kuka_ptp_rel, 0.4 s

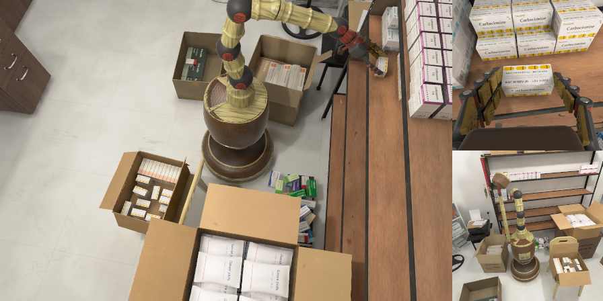R joints -8 -14 18 106 -34 19 39, 657 36 1133, 81 -7 -59, -9 -100 1, 81. Torso joints 32. Base. Camera 212 -1007 2323, -12 39 -91, 98 18 -5

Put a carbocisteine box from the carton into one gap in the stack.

PTP_REL {A1 -3.32, A2 2.18, A3 -2.15, A4 -4.39, A5 1.75, A6 2.51, A7 -1.93}
GRIP(76.9)
